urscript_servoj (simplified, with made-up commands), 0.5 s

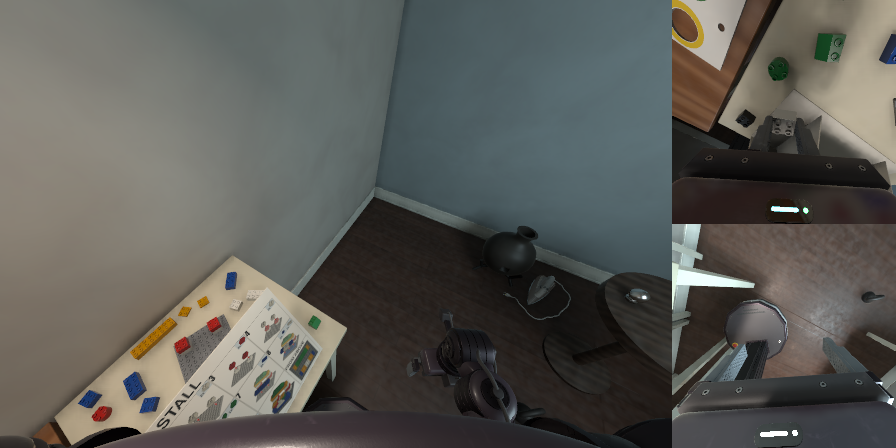R joints -41 -7 8 130 -5 -88 -6, 241 -250 117, 0 0 -100, 0 -100 0, 110. L joints 34 104 -115 114 -16 5 -3, 57 406 87, -9 -30 -95, 100 0 -10, 31. Torso joints 945. Base. Camera 129 1 804, 67 -1 -75, -2 -100 0
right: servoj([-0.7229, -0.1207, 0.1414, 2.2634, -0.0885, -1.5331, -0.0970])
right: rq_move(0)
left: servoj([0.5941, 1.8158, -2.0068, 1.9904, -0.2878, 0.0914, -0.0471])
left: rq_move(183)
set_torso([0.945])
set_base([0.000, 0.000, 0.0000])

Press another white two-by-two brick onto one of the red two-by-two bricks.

right: servoj([-0.7226, -0.1215, 0.1420, 2.2635, -0.0886, -1.5335, -0.0980])
left: servoj([0.7353, 1.7606, -1.7362, 1.8770, -0.5497, 0.2082, 0.4128])
left: rq_move(208)
set_base([0.000, 0.000, -0.0003])
